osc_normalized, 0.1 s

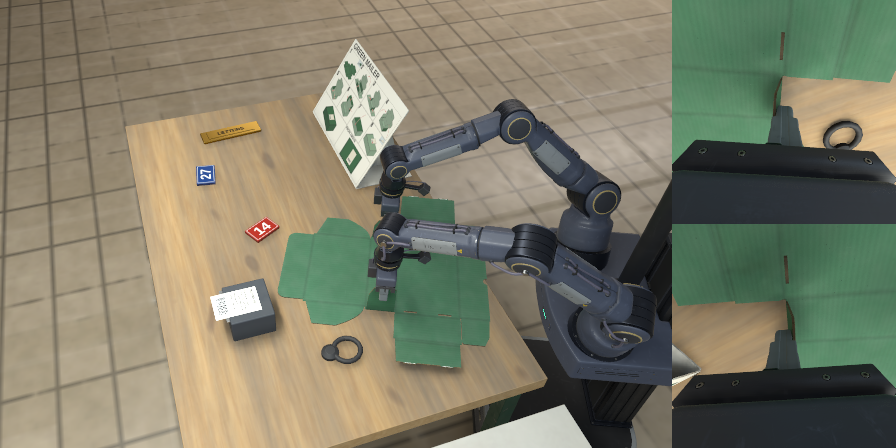R 613 -145 70, 0 -4 -100, 1 100 -4, 0. L 616 121 70, 0 5 -100, 2 100 5, 0. Base. Camera 687 1128 1350, 4 -70 -72, -100 -8 3

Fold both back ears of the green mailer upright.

[-0.001, 0.072, -0.068, 0.000, 0.000, 0.000, 1.00, -0.001, -0.075, -0.067, 0.000, 0.000, 0.000, 0.97, 0.000, 0.000, 0.000]
